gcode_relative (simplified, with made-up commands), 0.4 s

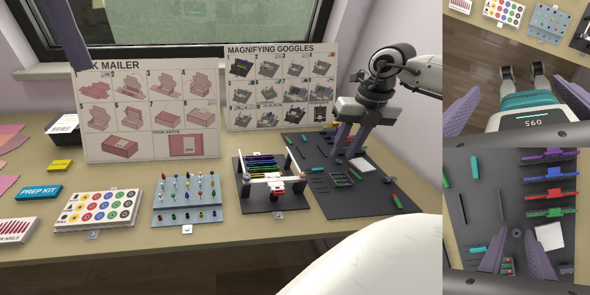R 302 -575 36, 0 0 -100, -68 -73 0, 31. L 304 27 386, 0 0 -100, 0 -100 0, 128. Base. Head -33 40. Camera 141 -47 416, 64 -42 -64, -55 -84 0

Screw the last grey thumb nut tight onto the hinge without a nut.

T1 G91 G1 X-1.7 Y0.4 Z-6.8
